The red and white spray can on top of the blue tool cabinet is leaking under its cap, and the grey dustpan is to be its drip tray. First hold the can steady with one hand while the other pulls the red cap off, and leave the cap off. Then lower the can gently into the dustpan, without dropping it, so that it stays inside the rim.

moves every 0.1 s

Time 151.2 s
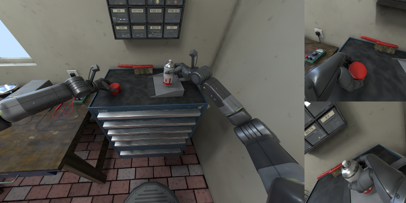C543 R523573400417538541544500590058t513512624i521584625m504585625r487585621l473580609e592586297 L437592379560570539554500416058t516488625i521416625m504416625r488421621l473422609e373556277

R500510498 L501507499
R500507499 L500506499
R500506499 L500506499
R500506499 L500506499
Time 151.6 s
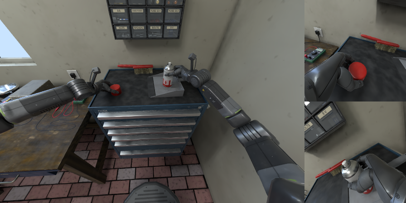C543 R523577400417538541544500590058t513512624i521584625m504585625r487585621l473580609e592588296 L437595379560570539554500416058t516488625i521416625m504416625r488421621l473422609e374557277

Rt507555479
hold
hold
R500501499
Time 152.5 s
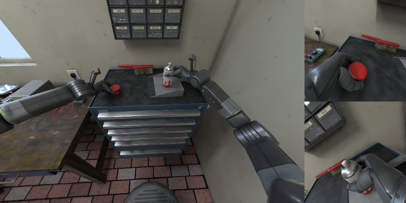C543 R523578400417538541544500590062t515508624i521585625m504586626r488585621l473580609e592588296 L437596379560570539554500416063t516492625i521415625m504414625r488421622l474421609e373557277

Ri500502500m500502500r500503500l500503500 Lt500500499i500498500m500497500r500497500l500497500
Rt500499500i500503500m500503500r500503500l500504500 Lt500501500i500497500m500497500r500496500l500497500
Rt500493499i500508500m500508500r500508500l500510500 Lt500508499i500492500m500492500r500490500l499487499
Rt499487499i500513500m500513500r500512500l500513498 Lt500512500i500487500m500488500r500484500l499485497
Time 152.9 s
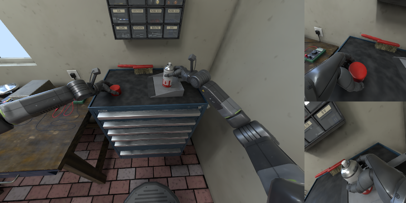C543 R523578400417538541544500590073t516504624i521591625m504592626r487591622l472589609e592588296 L437596379560570539554500416073t516496624i522408626m504408626r488414622l473410609e373557277

R504497497t499485499i499513500m500516499r500516500l500513496 L498497498t499514500i500485499m500484500r500479499l499484494
R510494494t500486499i499509499r500510500l500512494 L493491495t499513499i500489499m500488500r499474497l499488494
R518489491i500507499m500506500r500508500l500509495 L488482491t500509499r500485498l499490495e492488489
R524485488m500502500 L483474488r500496500l498493497
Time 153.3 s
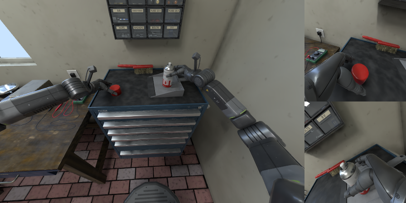C543 R527575398417538541544500590096t515488623i521605624m504606625r487606622l472603603e595587295 L434591377560570539554500416096t515511623i522396625m504394626r488388620l473398603e372555275

R527478485r500502500l500501500 L480466486r500504502
R529472484 L479461485r500504502
R527470486l499500500 L481460487
R524471488l500501500 L484462489
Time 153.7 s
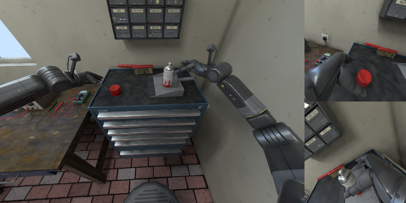C543 R537566394417538541544500590096t515487623i521606624m504606625r487607622l472603603e603582290 L427579373560570539554500416096t516512623i522396625m504394626r488393622l472396602e367550267

R518475491 L488469491
R513480493 L492476493
R507488496 L495486496
L498493498
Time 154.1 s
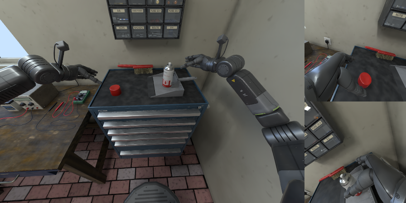C543 R542557391417538541544500590096t515487623i521606624m504606625r487607622l472604602e607578289 L423568370560570539554500416096t516512623i522396625m504394626r488393622l472395602e366547264

R501499499
hold
hold
hold
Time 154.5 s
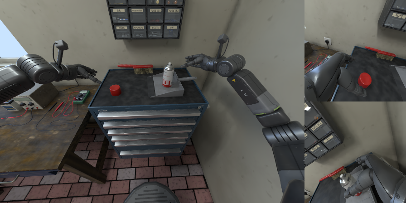C543 R542557391417538541544500590096t515487623i521606624m504606625r487607622l472604602e607578289 L423568370560570539554500416096t516512623i522396625m504394626r488393622l472395602e366547264

hold
hold
hold
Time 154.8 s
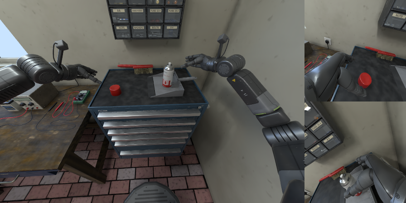C543 R542557391417538541544500590096t515487623i521606624m504606625r487607622l472604602e607578289 L423568370560570539554500416096t516512623i522396625m504394626r488393622l472395602e366547264

hold
hold
hold
hold
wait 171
done
